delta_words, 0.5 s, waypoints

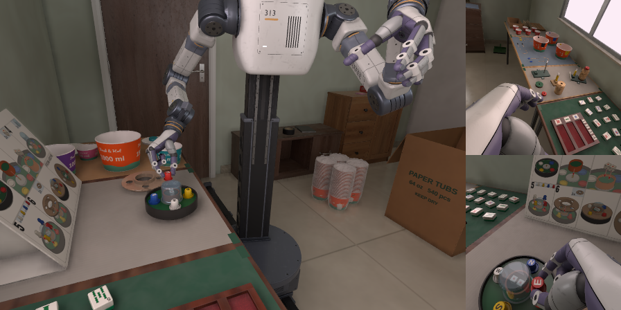R -188 349 735, 33 80 -51, -84 0 -54, 7, tips 15 31 125, 15 62 125, 7 45 67, -10 41 60, -22 40 54. L 242 16 489, -71 67 -20, -32 -5 95, 96, tips 15 12 123, 21 -106 124, 4 -106 125, -13 -107 122, -28 -104 102. Base. Camera 1200, 1 36 93, 100 -3 0

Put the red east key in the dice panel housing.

R down 28 tipaway 0 close 7t500507498i501495499m500500500r500499501l501499500 L down 1 near 1 tipaway 0 B499500500
